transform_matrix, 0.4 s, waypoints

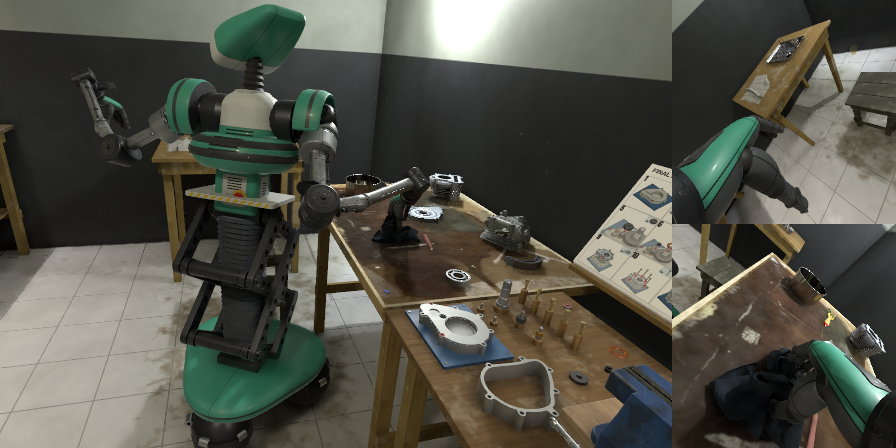R 162 -464 37, 1 -1 -100, 91 41 1, 50, tips 15 14 125, 21 80 125, 4 79 125, -13 80 121, -28 82 109. L 242 677 227, 0 0 -100, -100 0 0, 96, tips 15 12 123, 21 -106 124, 4 -106 125, -13 -107 122, -28 -104 102. Base. Camera -1135 -585 581, 89 22 -39, 27 -96 6
right matrix: -0.409 0.912 0.014 0.162 0.913 0.409 -0.005 -0.464 -0.011 0.011 -1.000 0.037; gripper: 0.050; thumb: 0.015 0.014 0.125; index: 0.021 0.080 0.125; middle: 0.004 0.079 0.125; ring: -0.013 0.080 0.121; little: -0.028 0.082 0.109
left matrix: 0.000 -1.000 0.002 0.242 -1.000 0.000 -0.001 0.677 0.001 -0.002 -1.000 0.227; gripper: 0.096; thumb: 0.015 0.012 0.123; index: 0.021 -0.106 0.124; middle: 0.004 -0.106 0.125; ring: -0.013 -0.107 0.122; little: -0.028 -0.104 0.102
base: 0.000 0.000 0.000

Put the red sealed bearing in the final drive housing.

right matrix: -0.409 0.912 0.014 0.162 0.913 0.409 -0.005 -0.464 -0.010 0.011 -1.000 0.047; gripper: 0.051; index: 0.020 0.080 0.125; middle: 0.005 0.080 0.125
left matrix: 0.000 -1.000 -0.001 0.243 -1.000 0.000 0.000 0.677 0.000 0.001 -1.000 0.227
base: 0.000 0.000 0.001
